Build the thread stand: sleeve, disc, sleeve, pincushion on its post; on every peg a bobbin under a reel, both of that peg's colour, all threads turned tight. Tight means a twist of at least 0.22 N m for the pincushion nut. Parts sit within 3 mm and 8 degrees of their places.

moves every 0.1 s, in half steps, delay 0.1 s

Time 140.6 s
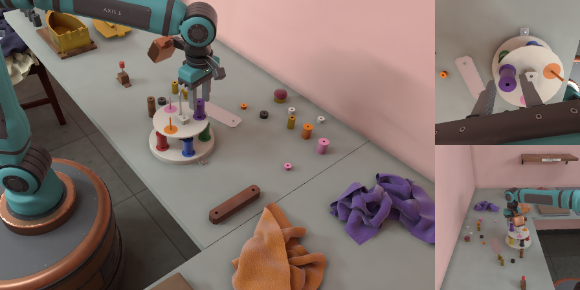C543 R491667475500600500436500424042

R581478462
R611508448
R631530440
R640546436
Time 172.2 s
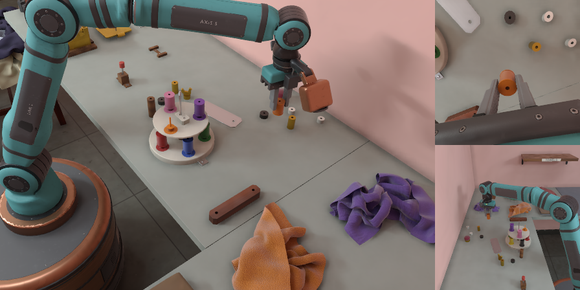C543 R542668475500600500590500544029

R336452468
R336454468
R336456468
R336460468
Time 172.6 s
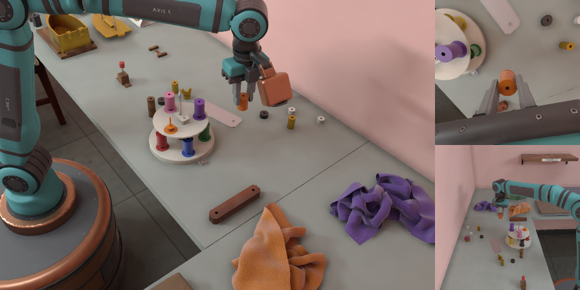C543 R517661470501600500590500543029

R336464468
R335472470
R340480470
R358498473
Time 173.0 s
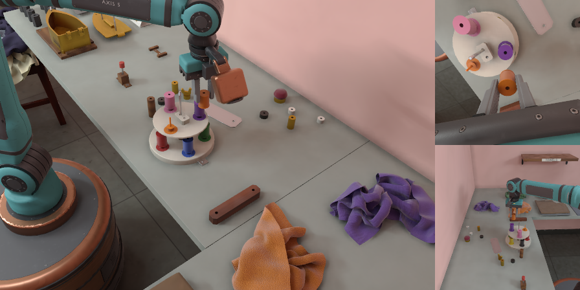C543 R491656465500600500590500543029

R383516477
R423530484
R455532492
R477522497
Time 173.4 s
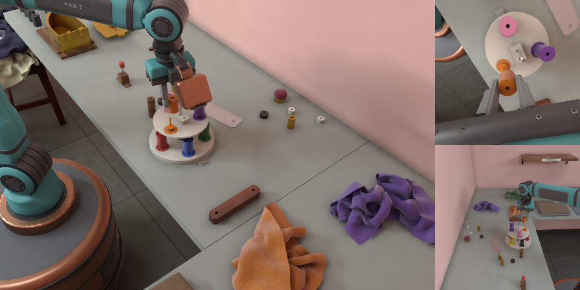C543 R473658461500600500590500544029

hold
hold
hold
hold
R497500501
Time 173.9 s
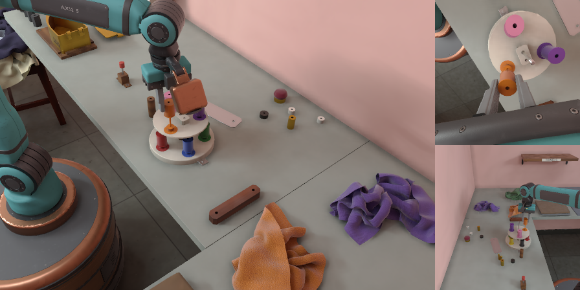C543 R472661461500600500590500544029

R497504501
R497506501
R498508499
R498508499
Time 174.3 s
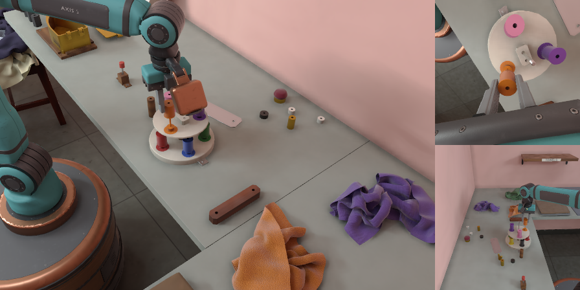C543 R472662461500600500590500544029

R497512501
R497518501
R497526501
R497534501
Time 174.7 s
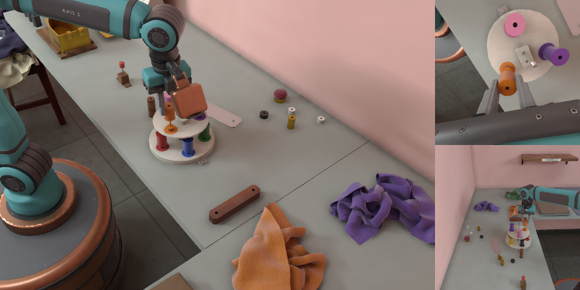C543 R472664461500600500590500544029

R497536501
R497530501
R497520501
R498510499
